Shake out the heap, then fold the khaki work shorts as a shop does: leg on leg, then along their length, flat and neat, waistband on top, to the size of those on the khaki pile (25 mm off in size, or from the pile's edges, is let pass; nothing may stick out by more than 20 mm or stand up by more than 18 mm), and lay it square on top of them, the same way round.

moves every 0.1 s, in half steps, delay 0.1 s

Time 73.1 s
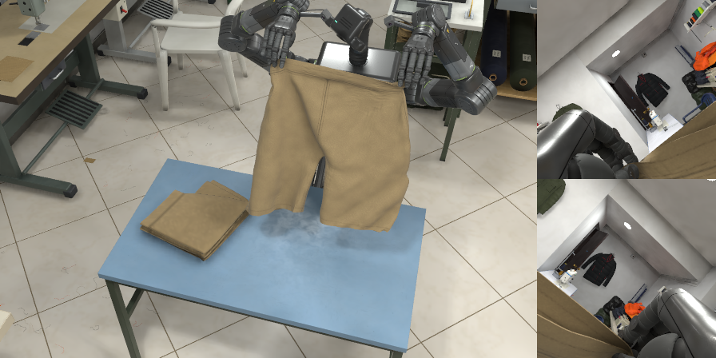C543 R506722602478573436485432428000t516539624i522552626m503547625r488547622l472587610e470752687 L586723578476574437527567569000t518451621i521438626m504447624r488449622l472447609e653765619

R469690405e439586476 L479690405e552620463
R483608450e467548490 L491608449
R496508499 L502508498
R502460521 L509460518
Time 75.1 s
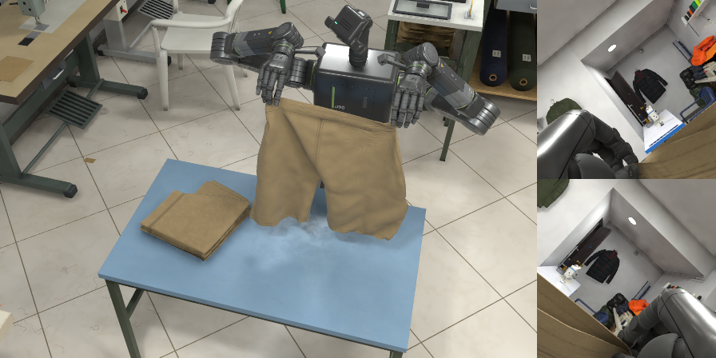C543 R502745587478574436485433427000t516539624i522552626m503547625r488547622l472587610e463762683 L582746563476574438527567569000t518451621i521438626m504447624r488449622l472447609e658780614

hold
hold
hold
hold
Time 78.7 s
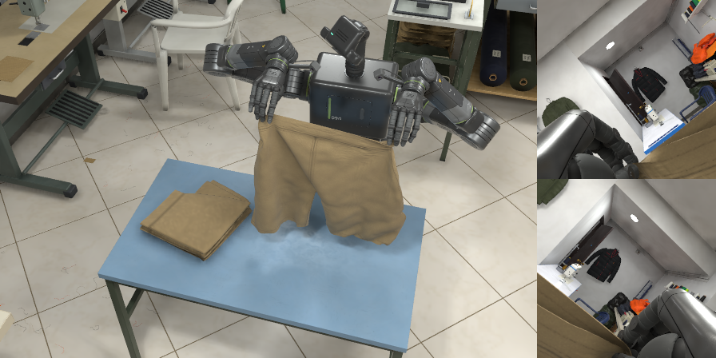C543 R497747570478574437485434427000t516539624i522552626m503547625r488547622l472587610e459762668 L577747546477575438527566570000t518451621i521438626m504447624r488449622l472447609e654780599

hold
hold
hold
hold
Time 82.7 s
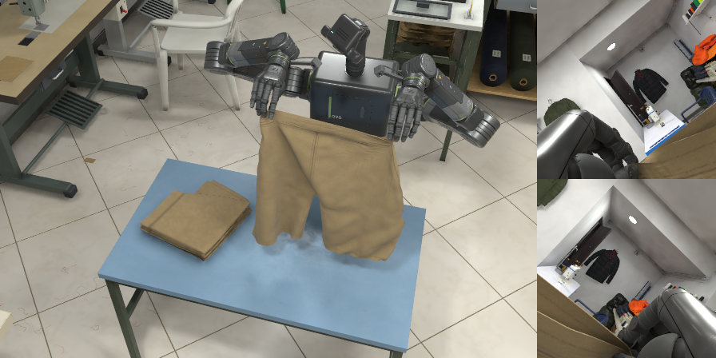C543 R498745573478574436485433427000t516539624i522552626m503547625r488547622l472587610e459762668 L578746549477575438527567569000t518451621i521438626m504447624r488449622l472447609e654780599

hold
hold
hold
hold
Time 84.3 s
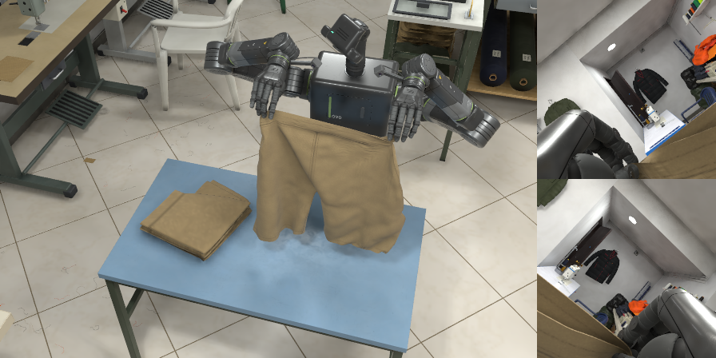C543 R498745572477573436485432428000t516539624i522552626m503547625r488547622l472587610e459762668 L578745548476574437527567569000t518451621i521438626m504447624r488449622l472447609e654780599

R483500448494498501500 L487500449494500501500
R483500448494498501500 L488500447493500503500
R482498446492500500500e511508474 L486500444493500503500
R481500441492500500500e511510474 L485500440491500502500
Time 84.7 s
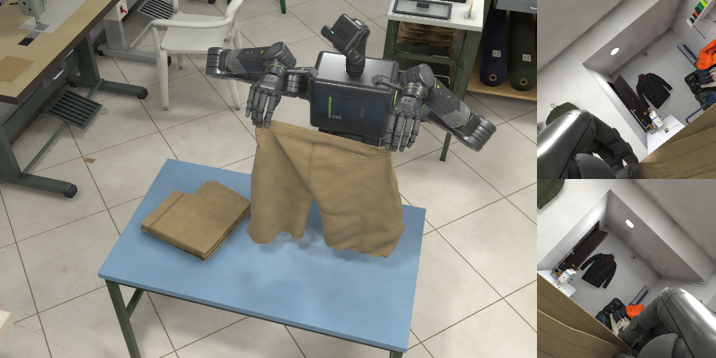C543 R495746562477571433486430430000t516539624i522552626m503547625r488547622l472587610e460764663 L575746538475572435526570567000t518451621i521438626m504447624r488449622l472447609e650782597

R479500439492500500500e513510472 L483500438491500502500
R477502437491500502500 L484502434491500502500
R478504435489500502500 L482502432491500504500
R478504431489498502500 L483502430489500504500e471510491
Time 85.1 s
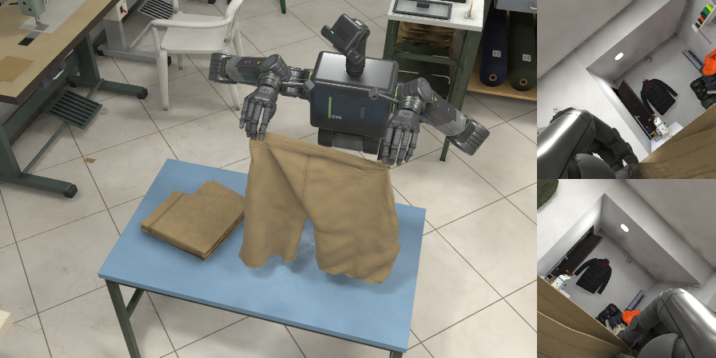C543 R491746549476567430487426434000t516539624i522552626m503547625r488547622l472587610e463766657 L571746526474568431525573563000t518451621i521438626m504447624r488449622l472447609e645784595

R476504430489498502500 L483504430489500504500e465508489
R476506430489500502500 L483504430489500504500e463508491
R477506428489500502500 L481504427489500504500e457510492
R475508426489500502500 L482506425489500504500e452506493
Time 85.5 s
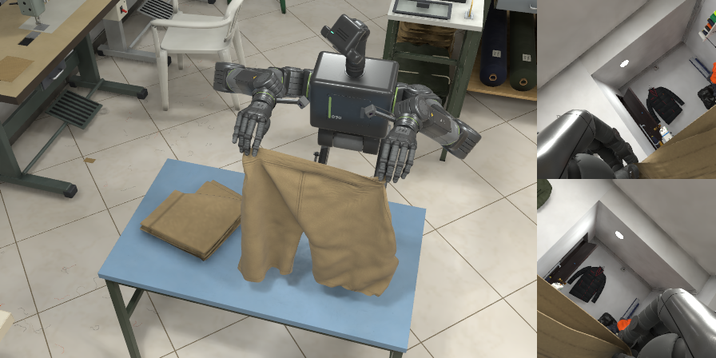C543 R487747535476562426488422438000t516539624i522552626m503547625r488547622l472587610e467769650 L567747511472563427523578558000t518451620i521438626m504447624r488449622l472447609e639785593

R475512426489500502500 L482512423491500504500
R474520424490500500500 L480520421491500502500
R474530422492500500500 L479530419493500503500
R474546420494500501500 L478546421493500503500
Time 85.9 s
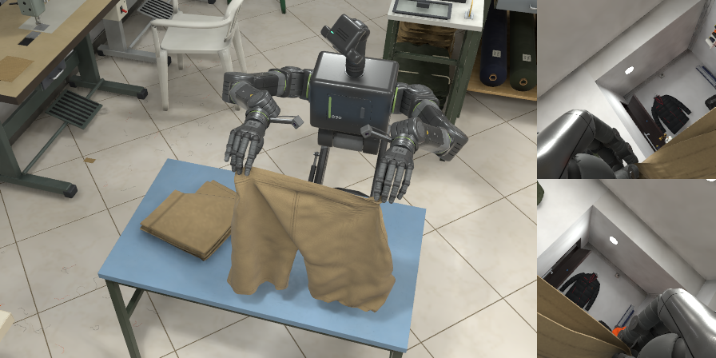C543 R482749519475557422489418443000t516540624i522552626m503547625r488547622l472587610e475773641 L563749496470558424521582554000t518451620i521438626m504447624r488449622l472447609e628786592

R476558424494500501500 L480558423493500503500
R479568437494500501500 L486568436
R482572454494500501500 L489572453496498501500
R487576471 L493576472
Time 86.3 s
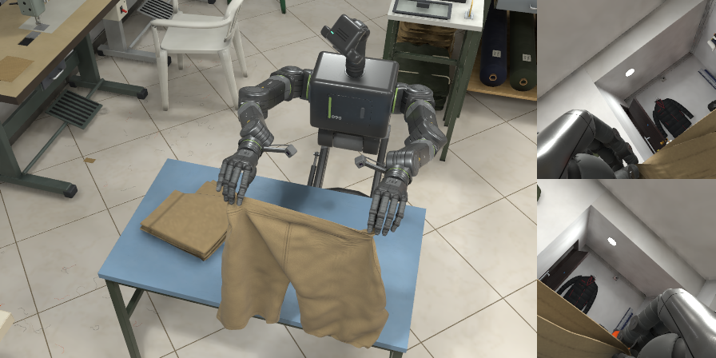C543 R478760504475555420489417446000t516540624i522552626m503547625r488547622l472587610e487780630 L558760480469555422521584551000t518451620i521438626m504447624r488449622l472447609e613786593

R491580484500500500500 L497580485500498500500
R496588491502500498500e489540492 L502586490502498498500
R497594495504500499500 L503592494504500499500
R496598497504500499500 L503596496504500499500
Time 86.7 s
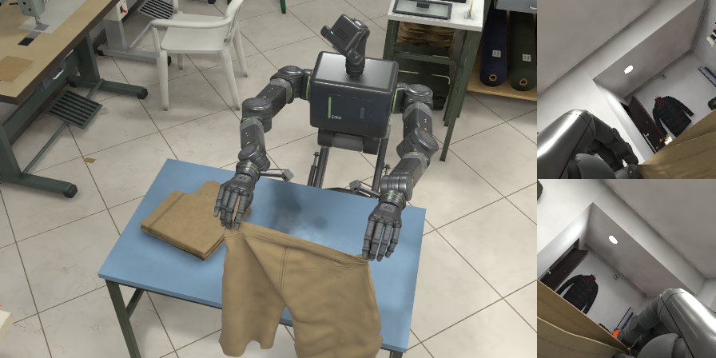C543 R476776498475554420489416446000t516540624i522552626m503547625r488547622l472587610e488788627 L556776475470555422520584551000t518451620i521438626m504447624r488449622l472447609e610793592

R494600497504500499500 L502596498504500499500
R496600499504500499500 L502596500
R496598501506500499500 L502594502504500499500
R495590503 L504590503504500499500
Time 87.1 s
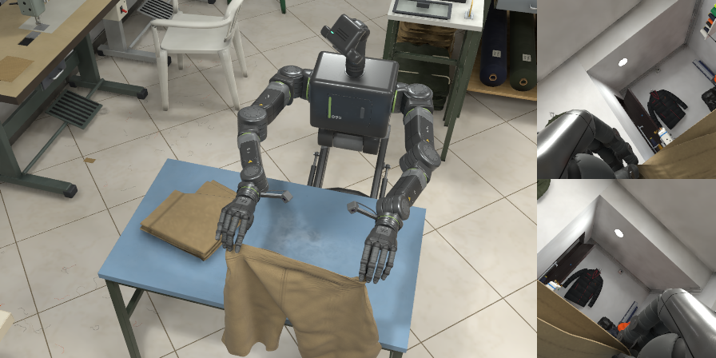C543 R476795497475557422489418444000t516540624i522552626m503547625r488547622l472587610e485798627 L556795473470557424521582553000t518451620i521438626m504447624r488449622l472447609e613806590

R497586506505498497500 L503584505504498499500
R499584508507498497500 L505580507505498497500
R498580510506500499500e498536500 L504576509507500497500e504536503
R500576510506500499500 L506574509e504532503
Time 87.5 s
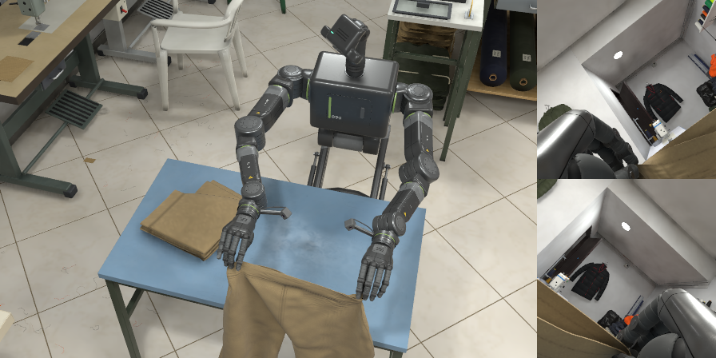C543 R476813497476560424488420441000t516540624i522552626m503547625r488547622l472587610e483808627 L556813473471560425522580556000t518451620i521438626m504447624r488449622l472447609e614817590

R500574512 L506572511504500499500e501536504
R500572512505500497500 L506570511504500499500e497538507
R499568514507500497500 L506564511504500499500e497536507
R499560514 L504560511504500499500e497532507
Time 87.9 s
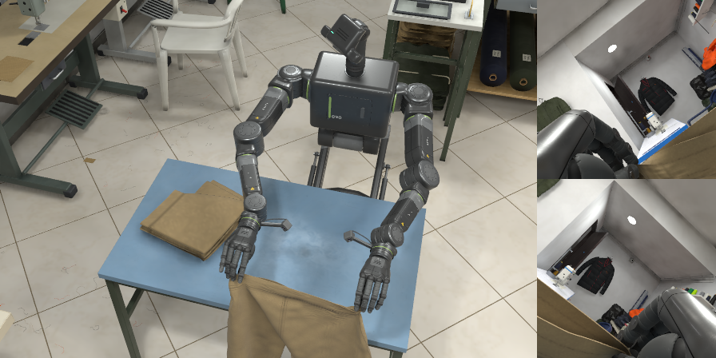C543 R476828498476562426488422438000t516540624i522552626m503547625r488547622l472587610e482814628 L556828474471563428523578558000t518451620i521438626m504447624r488449622l472447609e616825591

R499558514504500499500 L506556513504498499500
R499556514504500499500 L506552513504498499500
R499550514504500499500 L506548513504500499500
R499546514 L506544513504500499500
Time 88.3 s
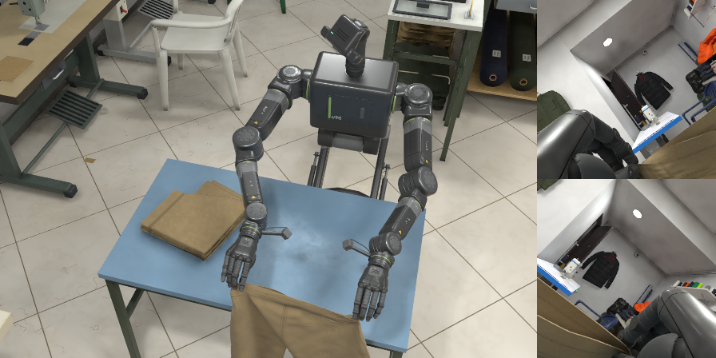C543 R477840500477565428487424436000t516539624i522552626m503547625r488547622l472587610e481820629 L557840476472565429524576561000t518451620i521438626m504447624r488449622l472447609e616832593

R499542514504500499500 L506538511
R500528510 L504524509
L505508505
hold
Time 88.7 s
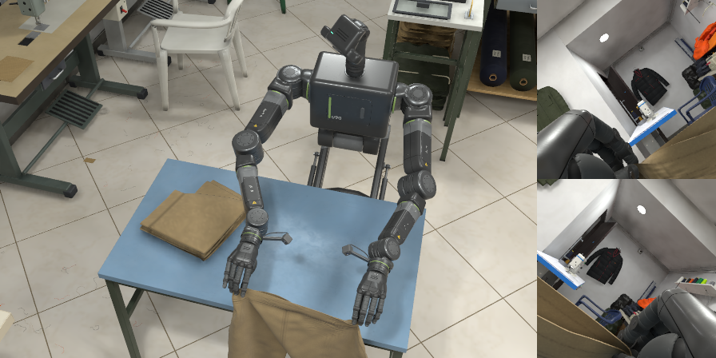C543 R477848501477567429487426434000t516539624i522552626m503547625r488547622l472587610e481825630 L557848478473567431524575562000t518451620i521438626m504447624r488449622l472447609e617836594

L504496503
R497500506
hold
hold
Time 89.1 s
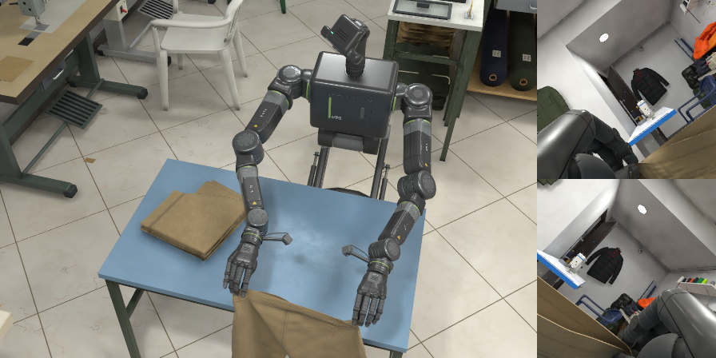C543 R477848501477567429487426434000t516539624i522552626m503547625r488547622l472587610e481825630 L557848478473567431524575562000t518451620i521438626m504447624r488449622l472447609e616837594

hold
hold
hold
hold
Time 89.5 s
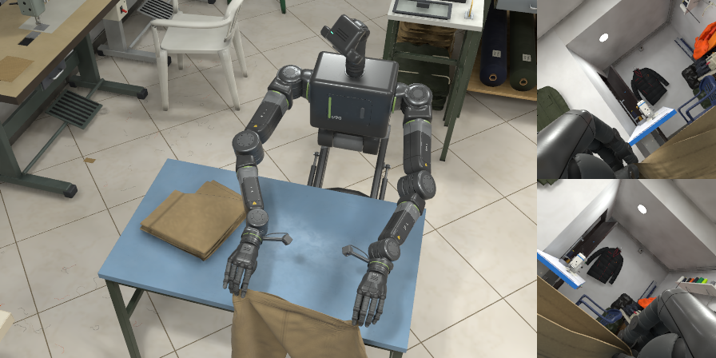C543 R477848501477567429487426434000t516539624i522552626m503547625r488547622l472587610e481825630 L557848478473567431524575562000t518451620i521438626m504447624r488449622l472447609e616837594

hold
hold
hold
hold
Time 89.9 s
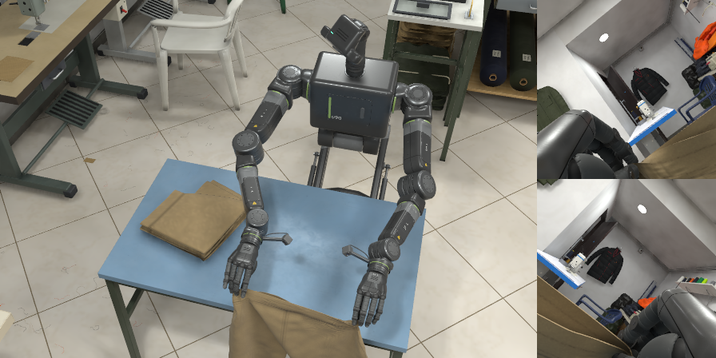C543 R477848501477567429487426434000t516539624i522552626m503547625r488547622l472587610e481825630 L557848478473567431524575562000t518451620i521438626m504447624r488449622l472447609e616837594

hold
hold
hold
hold
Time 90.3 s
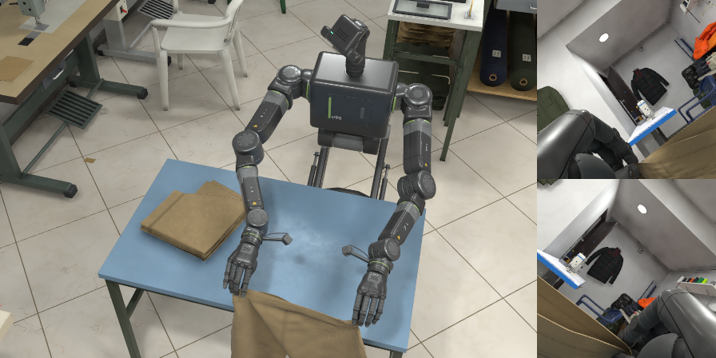C543 R477848501477567429487426434000t516539624i522552626m503547625r488547622l472587610e481825630 L557848478473567431524575562000t518451620i521438626m504447624r488449622l472447609e616837594

hold
hold
hold
hold
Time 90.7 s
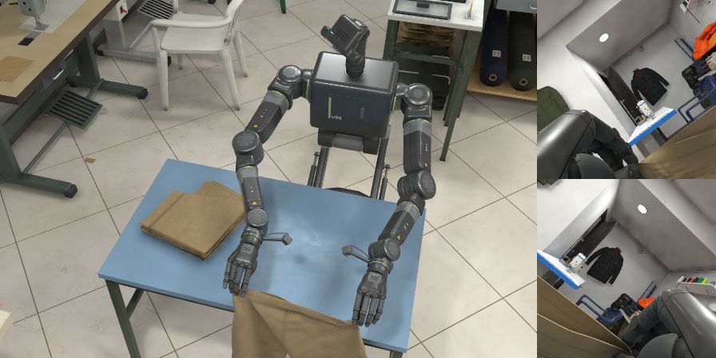C543 R477848501477567429487426434000t516539624i522552626m503547625r488547622l472587610e481825630 L557848478473567431524575562000t518451620i521438626m504447624r488449622l472447609e616837594

hold
hold
hold
hold
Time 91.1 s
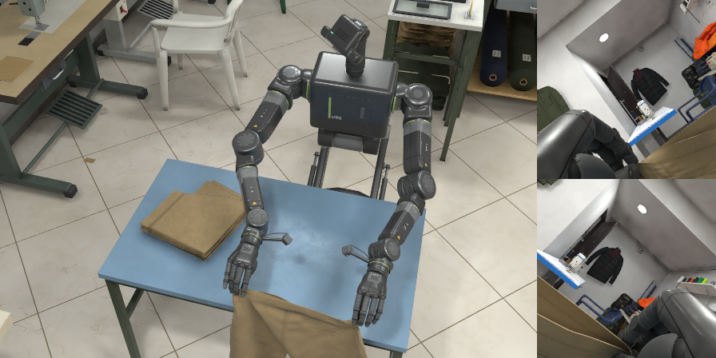C543 R477848501477567429487426434000t516539624i522552626m503547625r488547622l472587610e481825630 L557848478473567431524575562000t518451620i521438626m504447624r488449622l472447609e616837594

hold
hold
hold
hold
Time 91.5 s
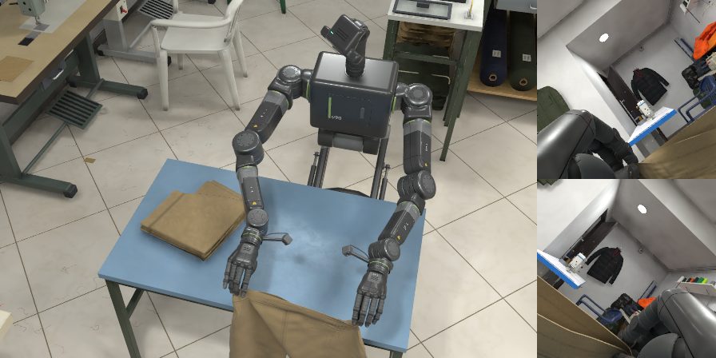C543 R477848501477567429487426434000t516539624i522552626m503547625r488547622l472587610e481825630 L557848478473567431524575562000t518451620i521438626m504447624r488449622l472447609e616837594

hold
hold
hold
hold
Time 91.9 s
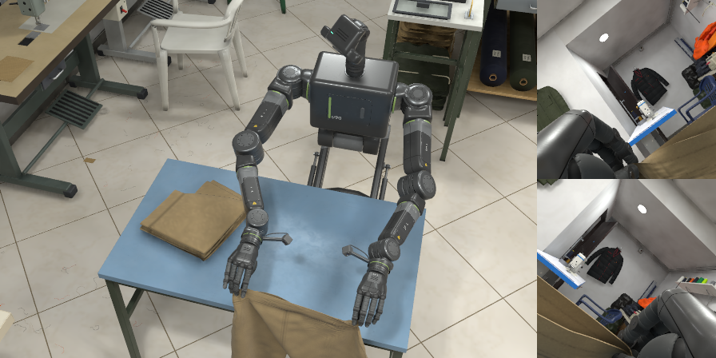C543 R477848501477567429487426434000t516539624i522552626m503547625r488547622l472587610e481825630 L557848478473567431524575562000t518451620i521438626m504447624r488449622l472447609e616837594

hold
hold
hold
hold
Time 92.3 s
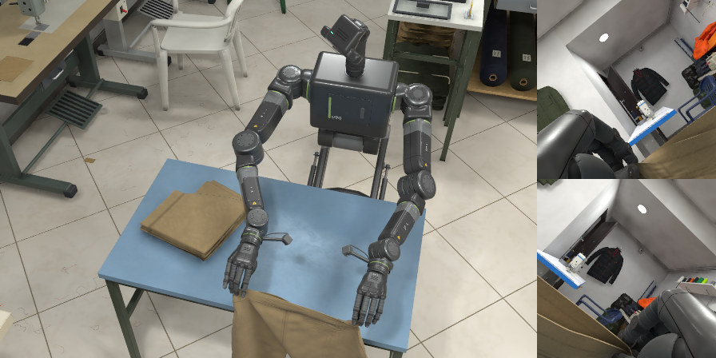C543 R477848501477567429487426434000t516539624i522552626m503547625r488547622l472587610e481825630 L557848478473567431524575562000t518451620i521438626m504447624r488449622l472447609e616837594

hold
hold
hold
hold
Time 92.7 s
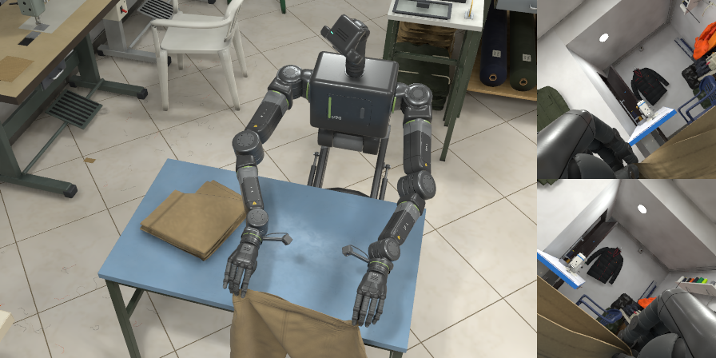C543 R477848501477567429487426434000t516539624i522552626m503547625r488547622l472587610e481825630 L557848478473567431524575562000t518451620i521438626m504447624r488449622l472447609e616837594

hold
hold
hold
hold
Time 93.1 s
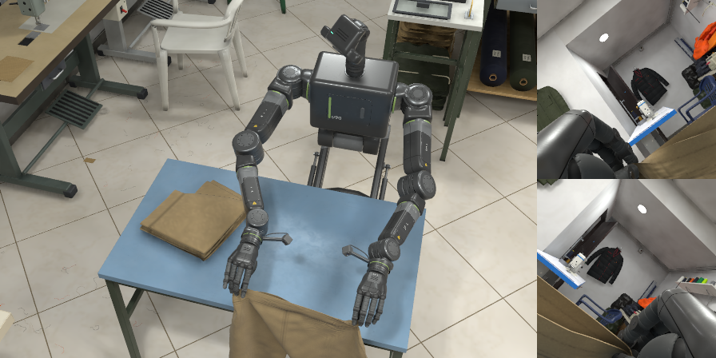C543 R477848501477567429487426434000t516539624i522552626m503547625r488547622l472587610e481825630 L557848478473567431524575562000t518451620i521438626m504447624r488449622l472447609e616837594

hold
hold
hold
hold
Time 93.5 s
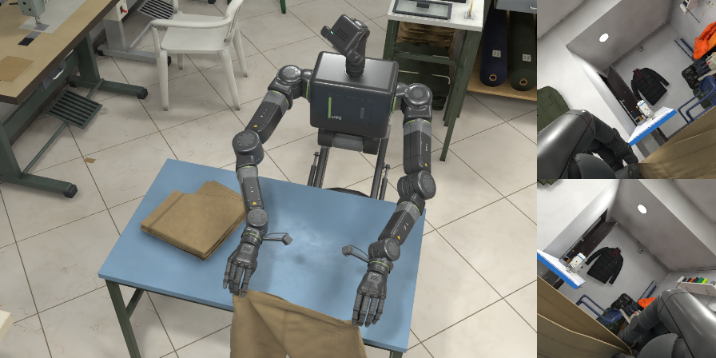C543 R477848501477567429487426434000t516539624i522552626m503547625r488547622l472587610e481825630 L557848478473567431524575562000t518451620i521438626m504447624r488449622l472447609e616837594

hold
hold
hold
hold
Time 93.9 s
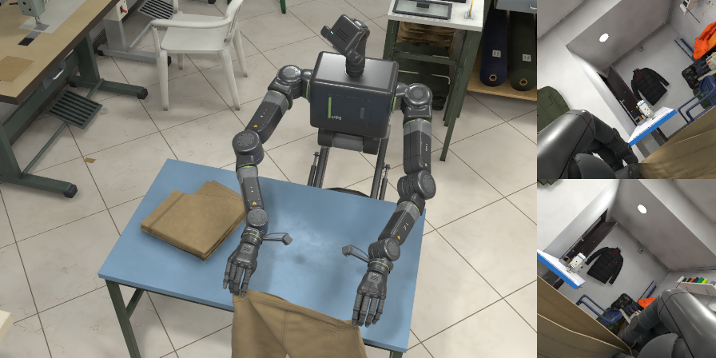C543 R477848501477567429487426434000t516539624i522552626m503547625r488547622l472587610e481825630 L557848478473567431524575562000t518451620i521438626m504447624r488449622l472447609e616837594

hold
hold
hold
hold
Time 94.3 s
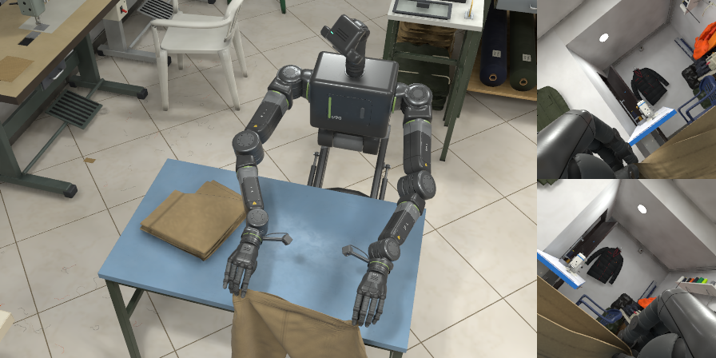C543 R477848501477567429487426434000t516539624i522552626m503547625r488547622l472587610e481825630 L557848478473567431524575562000t518451620i521438626m504447624r488449622l472447609e616837594

hold
hold
hold
hold
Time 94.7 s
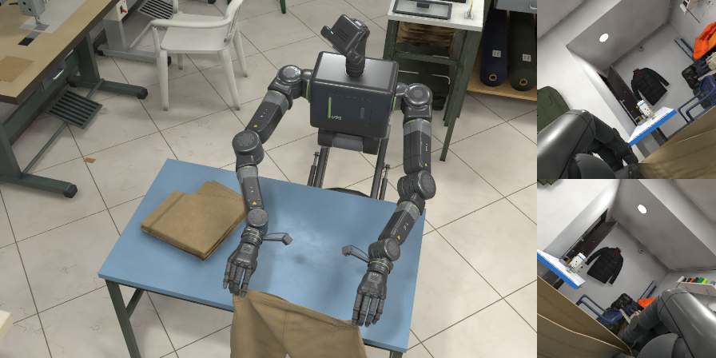C543 R477848501477567429487426434000t516539624i522552626m503547625r488547622l472587610e481825630 L557848478473567431524575562000t518451620i521438626m504447624r488449622l472447609e616837594

R498510512502500500500 L504506509502500498500
R499520516504500499500 L506518513507500497500
R498530520507502497500 L509528518507500497500
R500530520509502498500 L508528520507498497500
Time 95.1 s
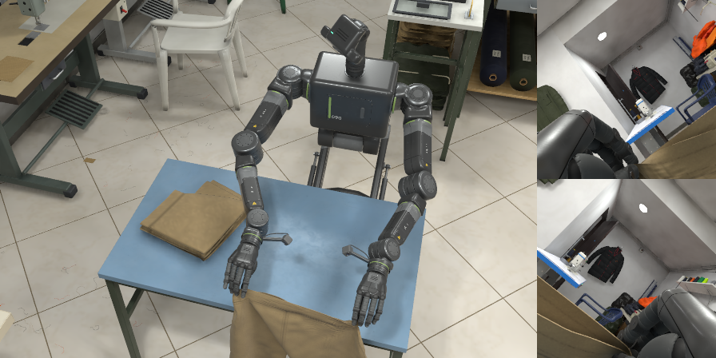C543 R478850503477568430487427433000t516539624i522552626m503547625r488547622l472587610e480826630 L557850479473568432525573563000t518451620i521438626m504447624r488449622l472447609e618837594

R501534525508500500500 L510532522509498498500
R501536527511500498500 L512532525509500496500
R502538531511500498500e484504511 L513534527511500496500
R504536531511500498500 L513534529511500496500
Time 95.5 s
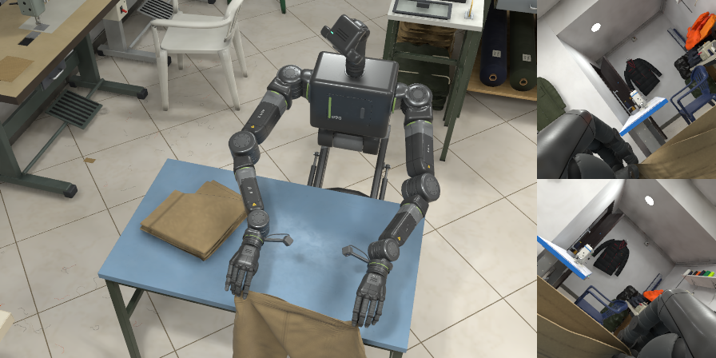C543 R478857506478572434486431429000t516539624i522552626m503547625r488547622l472587610e477828633 L559857483475572436527569567000t518451620i521438626m504447624r488449622l472447609e621841596

R504534535511500498500 L512532533511500496500
R503534537513500496500 L514532535511498496500
R505530540513500496500 L515526537511498494500
R506528542513500496500 L517524540513500494500
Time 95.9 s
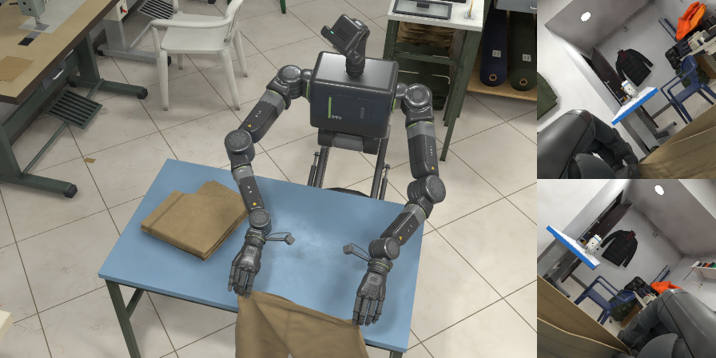C543 R480864512479577439485436425000t516540624i522552626m503547625r488547622l472587610e473828635 L560864489477577441528564572000t518451620i521438626m504447624r488449622l472447609e627845598

R508524546513500498500 L517520542513500494500e538506505
R509520551513500498500 L518518546511500496500e539508509
R510518555513500498500 L519516552511498496500
R511518559513502498500e471492525 L522514557511500496500
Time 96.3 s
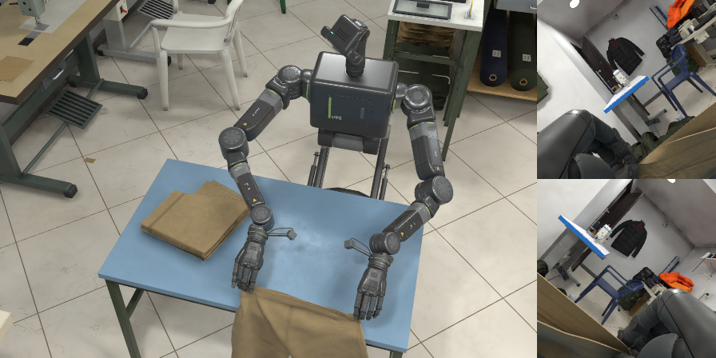C543 R482870521480581446484442420000t516540624i522552626m503547625r488547622l472587610e467828639 L563869497479582447530557576000t518451620i521438626m504447624r488449622l472447609e634848599

R514518564513500496500 L521514561511500496500
R516514566513500496500 L523514561511500494500
R516512568513500496500 L522510565513498494500
R516510568513500498500 L522506565513500494500
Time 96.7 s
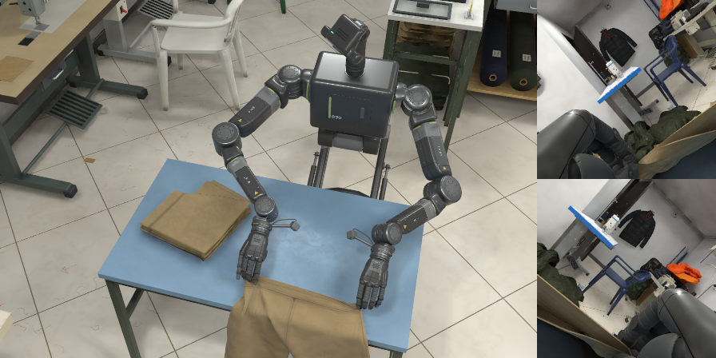C543 R486873532481586452483449416000t516540624i522552626m503547625r488547622l472587610e461827645 L566873509481586453532551580000t518451620i521438626m504447624r488449622l472447609e643852603

R516506568513500498500e473490525 L522502565511500496500
R516502568511500498500e475488526 L523500563509500496500e542502516
R516500566509500498500e477492526 L523500563e539500518
R516500566507500497500e478498528 L521498563507500497500
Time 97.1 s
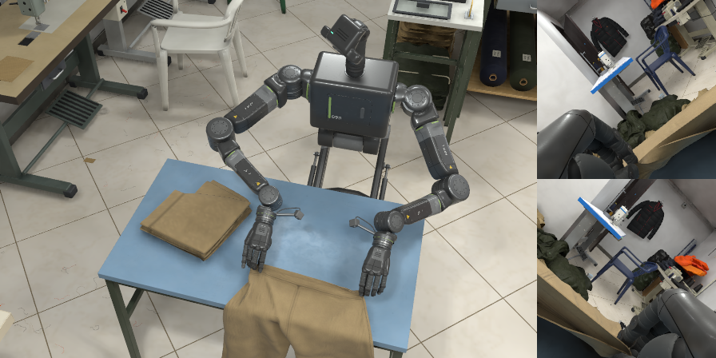C543 R489874545482589458482455412000t516540624i522553626m503547625r488547622l472587610e456826650 L570874521484590459533544583000t518451620i521438626m504447624r488449622l472447609e651853607

R516502566506500499500e479500527 L521500563
R514502564506500499500e481500527 L521498561505498497500
R515500562506500499500e483498525 L521498559505498497500
R515498562e483498525 L519496559504500499500
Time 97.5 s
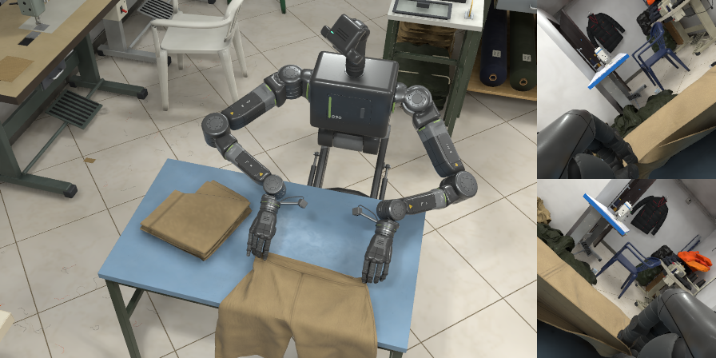C543 R493874557483590461482458411000t516540624i522553626m503547625r488547622l472587610e452826655 L574874533485591461533541585000t518451620i521438626m504447624r488449622l472447609e658854611

R515502562506500499500 L519498559504500499500
R513502559 L520498557505500497500
R514500558506500499500 L519498552505500497500
R514500556 L519498552
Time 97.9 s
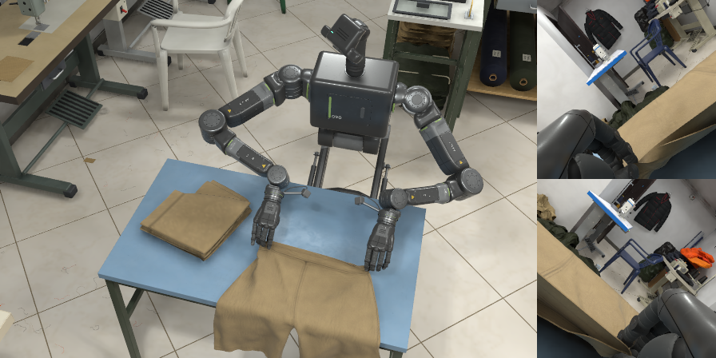C543 R496874568483591463481460410000t516540624i522553626m503547625r488547622l472587610e449826660 L577874545486592463534539586000t518451620i521438626m504447624r488449622l472447609e664854615

R512500553504500499500 L519498550504498499500
R511500549504498499500e491496517 L517498548504498499500
R511500547504500499500 L516498544505500497500
R510500545504500499500 L515498541
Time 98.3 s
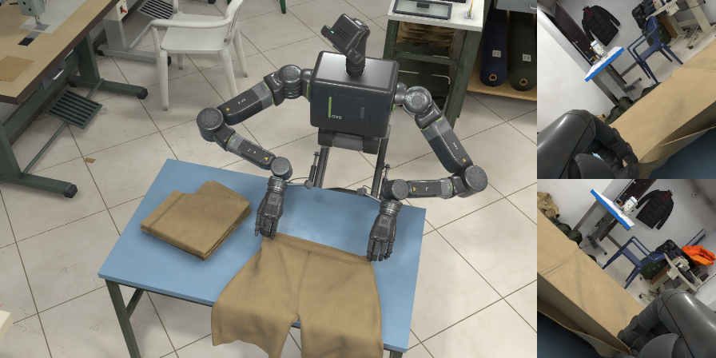C543 R499874578484592465481462409000t516540624i522553626m503547625r488547622l472587610e447826663 L580874554486593466534537587000t518451620i521438626m504447624r488449622l472447609e668854618

R510502543 L515498539
R509502540504500499500 L513498537502498498500
R507500536 L512498533
R506500532504500501500 L511498529504500499500
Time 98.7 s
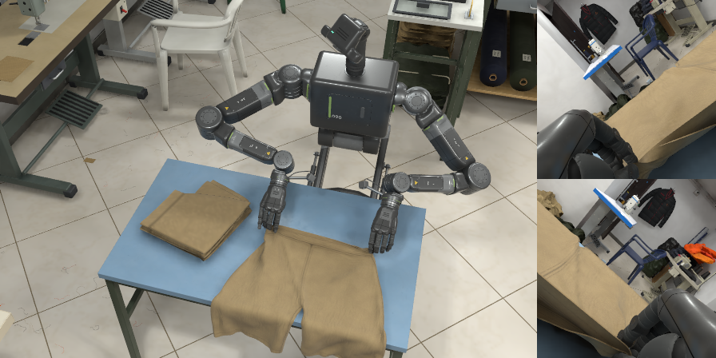C543 R501874585484593466481464409000t516540624i522553626m503547625r488547622l472587610e446826665 L582874562487593467534536587000t518451620i521438626m504447624r488449622l472447609e672854621

R504500521 L508498520502500498500
hold
hold
hold
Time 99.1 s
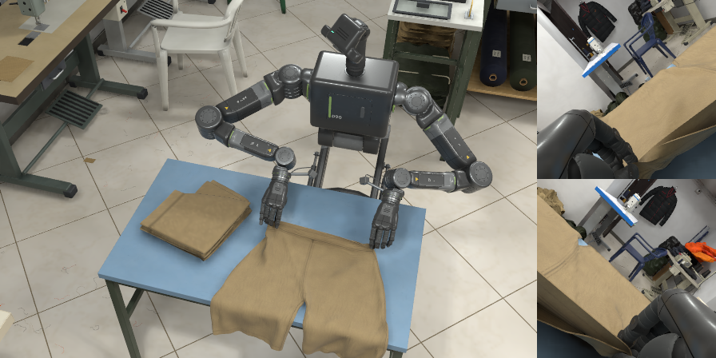C543 R502874589484593467481465408000t516540624i522553626m503547625r488547622l472587610e446827666 L583873566487594468534534587000t518451620i521438626m504447624r488449622l472447609e673854622

hold
hold
hold
hold
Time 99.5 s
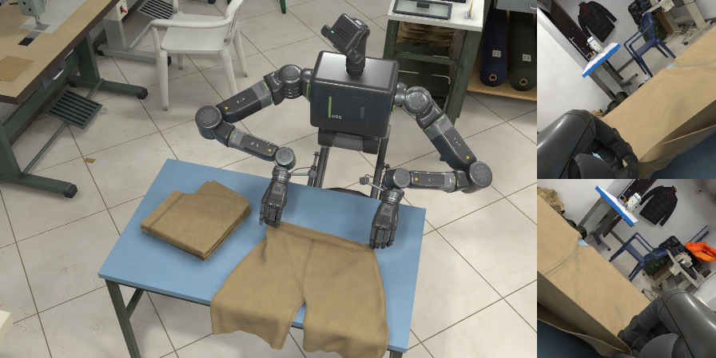C543 R502874589484593468481465408000t516540624i522553626m503547625r488547622l472587610e446827666 L583874566487594468534534587000t518451620i521438626m504447624r488449622l472447609e673854622

hold
hold
hold
hold
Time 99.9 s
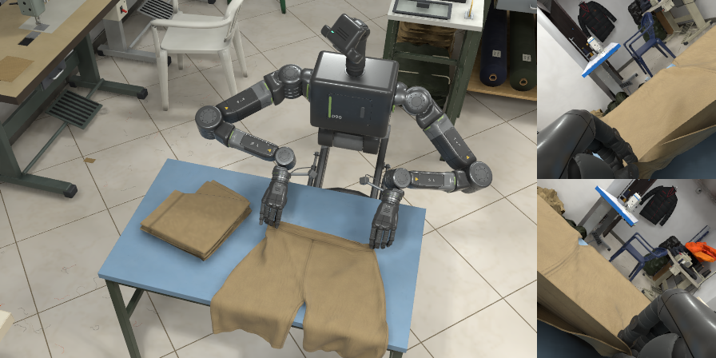C543 R502874589484593468481465408000t516540624i522553626m503547625r488547622l472587610e446827666 L583874566487594468534534587000t518451620i521438626m504447624r488449622l472447609e673854622

hold
hold
hold
hold
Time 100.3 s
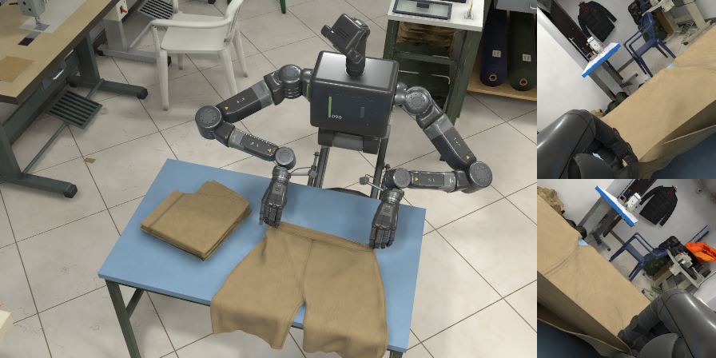C543 R502874589484593468481465408000t516540624i522553626m503547625r488547622l472587610e446827666 L583874566487594468534534587000t518451620i521438626m504447624r488449622l472447609e673854622

hold
hold
hold
hold
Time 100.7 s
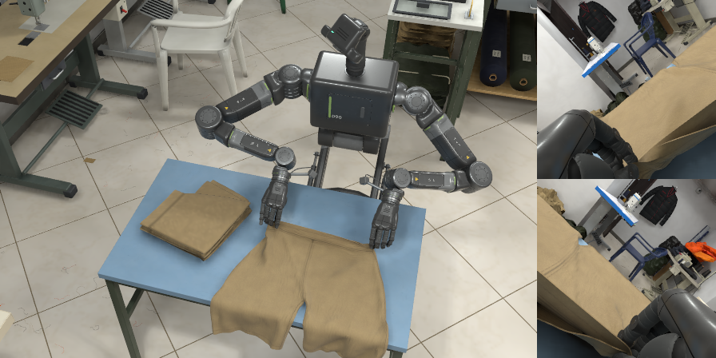C543 R502874589484593468481465408000t516540624i522553626m503547625r488547622l472587610e446827666 L583874566487594468534534587000t518451620i521438626m504447624r488449622l472447609e673854622

hold
hold
hold
hold
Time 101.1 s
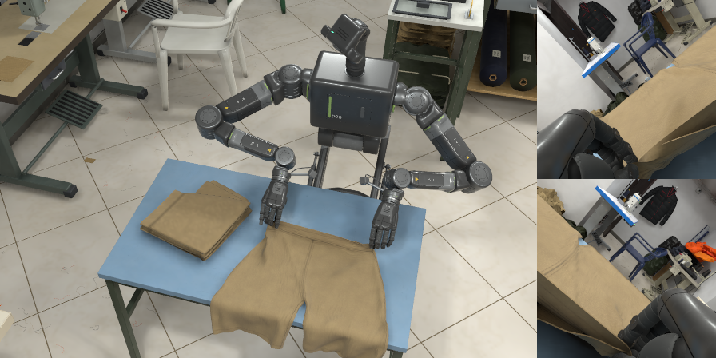C543 R502874589484593468481465408000t516540624i522553626m503547625r488547622l472587610e446827666 L583874566487594468534534587000t518451620i521438626m504447624r488449622l472447609e673854622

hold
hold
hold
hold
